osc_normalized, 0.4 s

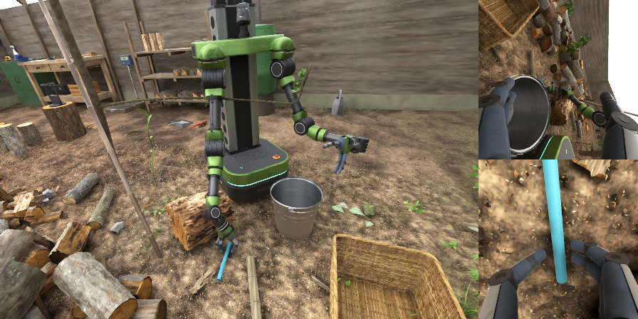R 510 -408 25, 6 -9 -99, -61 -79 4, 38, tips 0 -28 145, 12 27 146, -12 27 146. L 601 159 450, 26 -93 -27, -36 -35 86, 126, tips 0 75 145, 12 -74 147, -12 -74 147. Camera 1293 -619 1017, -81 33 -49, 42 90 -8

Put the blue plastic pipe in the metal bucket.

[-0.038, 0.024, -0.040, 0.000, 0.000, 0.000, 0.40, 0.000, 0.000, 0.000, 0.000, 0.000, 0.000, 0.000, 0.000, 0.000, 0.000, 0.000, 0.000, 0.000, 0.000, 0.000, -1.00, 0.000, 0.000, 0.000, 0.000, 0.000, 0.000, 0.000, 0.000, 0.000]
